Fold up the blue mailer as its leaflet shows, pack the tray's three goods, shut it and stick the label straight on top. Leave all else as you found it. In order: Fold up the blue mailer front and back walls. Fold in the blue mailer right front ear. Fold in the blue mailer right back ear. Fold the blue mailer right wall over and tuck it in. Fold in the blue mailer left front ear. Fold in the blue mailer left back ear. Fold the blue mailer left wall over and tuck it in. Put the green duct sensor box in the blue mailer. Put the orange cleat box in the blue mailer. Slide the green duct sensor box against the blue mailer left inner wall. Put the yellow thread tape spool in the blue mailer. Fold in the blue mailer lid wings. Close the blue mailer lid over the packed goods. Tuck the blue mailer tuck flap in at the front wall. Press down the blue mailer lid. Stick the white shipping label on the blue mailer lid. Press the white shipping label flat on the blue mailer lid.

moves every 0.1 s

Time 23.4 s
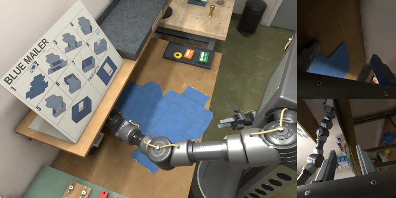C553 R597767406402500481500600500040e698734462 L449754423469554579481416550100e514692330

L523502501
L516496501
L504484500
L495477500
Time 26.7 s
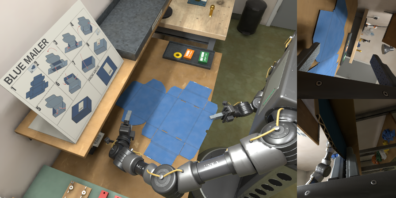C553 R586767417405499470499600500003e689732475 L476749403515520597502402520100e518697308

R511496527498496501500 L501506503
R507490516495497503500 L501504503
R504484508492499504500 L501502503
R501485502492500504500 L504501510
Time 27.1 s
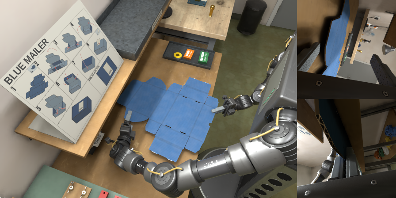C553 R589764424406496466498600496003e691727482 L477751404515520597502402520100e519698310

R501490500495500503500 L507500520
R500494500497500503500 L511501530
L512501535
L513501537e500503520
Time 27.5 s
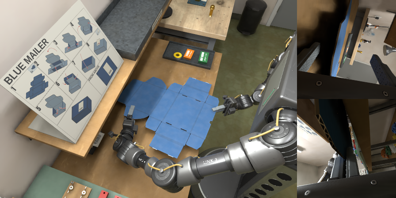C553 R589761424406491466494599489003e692727482 L480751413515520597502402520100e519700315

R500500500 L512501536
L510500529
L507500521
L504500511
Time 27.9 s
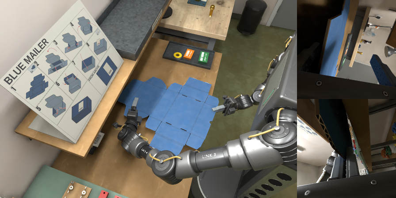C553 R589761424406491466494599489003e692727482 L484752426515520597502402520100e519701323

hold
hold
hold
R500502500500500495500
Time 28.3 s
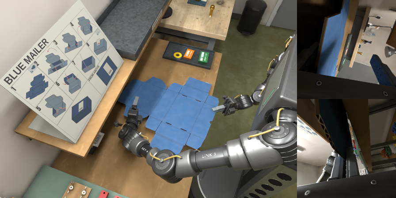C553 R589761424406491466495599489003e692727482 L485752427515520597502402520100e519701323

R500505500500500489500
R499506500500499484500
R499506499499499481500
R498502500496499480500
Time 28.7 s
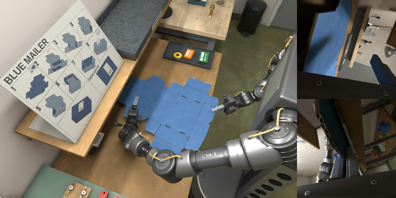C553 R589763424407511466516598488003e692724486 L485752427515520597502402520100e520701323

R497497501494499480500e494489520
R497493502492499480500
R497492502491499480500
R496492502491499480500
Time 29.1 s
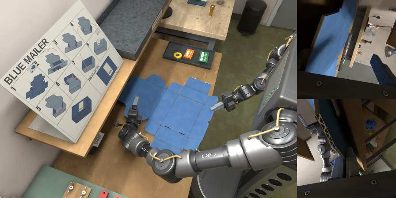C553 R587760425412530463540589478003e690720493 L485752427515520597503402520100e519701323

R496492502491499480500
R495493502490499480500
R494493503490499480500
R493493503490499480500
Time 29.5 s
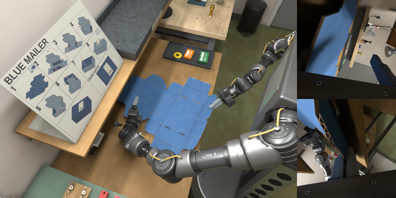C553 R586757426421544458559575469003e684716501 L485752427515520597503402520100e519701323

R493494503491499481500
R493495503491499480500
R493495503491499480500
R492496503490499480500
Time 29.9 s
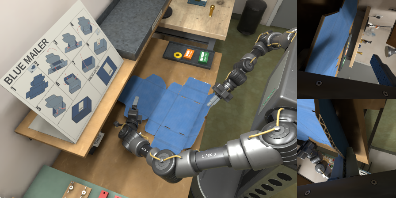C553 R583754427436558450577550460003e671709510 L485752427515520597503402520100e519701323

R492497503490499480500
R492498504490499480500
R492499504491500480500e461479512
R492500504491500480500
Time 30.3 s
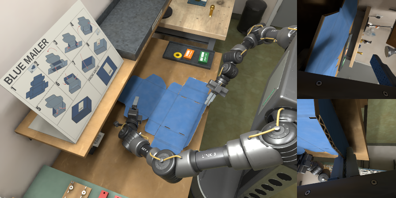C553 R579753429451566442586524455003e657701516 L485752427515520597503402520100e519701323

R491500504490499480500
R491501504490499480500
R491502504490499480500
R492503504491500481500
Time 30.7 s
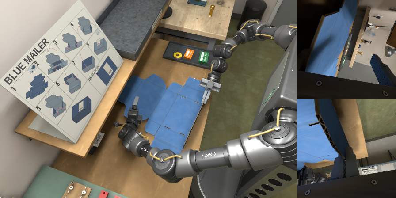C553 R575752431469567433589495454003e645695517 L485752427515520597503402520100e520701323

R492505503491500481500
R492505503491500481500
R492506503490500480500
R492507503490500481500
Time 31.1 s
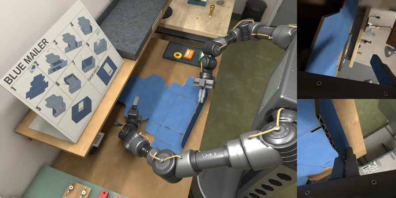C553 R572753432484565426585471456003e635694516 L485752427515520597502402520100e520701323

R493507503490500481500
R493508503490500481500
R493509502490500481500 L500499500500500501500
R494510502491500482500 L501497499501501502500
